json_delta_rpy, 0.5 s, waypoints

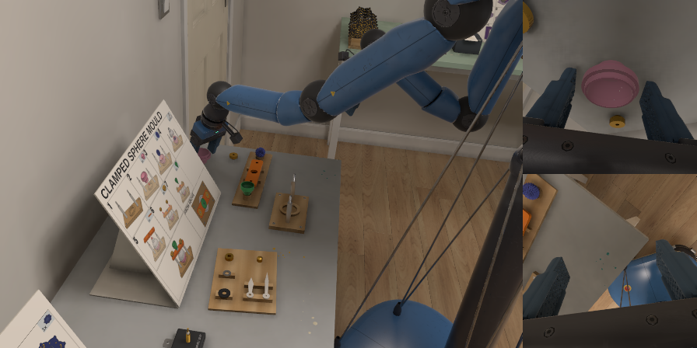R 442 -54 973, 28 13 -95, -20 -96 -19, 94. L 712 229 833, 34 -1 -94, 4 100 1, 70. Base. Camera -255 1157 1623, 52 -66 -54, -76 -65 6

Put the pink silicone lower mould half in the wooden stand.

{"right": {"position": {"x": 0.0, "y": 0.0, "z": -0.1}}, "left": {"position": {"x": 2.7, "y": 0.6, "z": -6.2}, "rotation": {"roll": 0.0, "pitch": -0.1, "yaw": 0.0}, "grip": 0.71}, "base": {"forward": -0.1, "left": -0.1, "turn_left": 0.0}}
